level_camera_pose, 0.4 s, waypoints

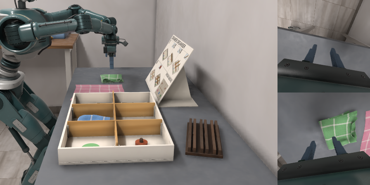R -151 455 1828, 2 100 -3, 11 -3 -99, 52. L -174 435 2041, 0 100 1, 100 0 10, 43. Base. Camera 1321, 1 32 95, 100 -2 0
R462614707502600497511497401052 L456609760500600501600500510043 B500500500

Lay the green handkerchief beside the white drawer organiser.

R461627703501600497518497402052 L456609760500600501600500509043
